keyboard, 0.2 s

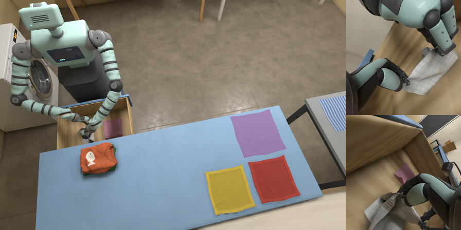R -640 1455 612, -6 99 -15, 98 8 20, 0, tips 12 36 103, 19 45 104, 4 48 105. L -616 1456 507, -4 99 -17, 96 8 27, 0, tips 13 -36 103, 16 -48 105, 4 -45 103. Base. Camera 2147, 0 90 43, 100 0 0

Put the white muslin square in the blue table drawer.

R> d12 f12 w2 k1 j1 L> d12 f11 w3 k1 j1
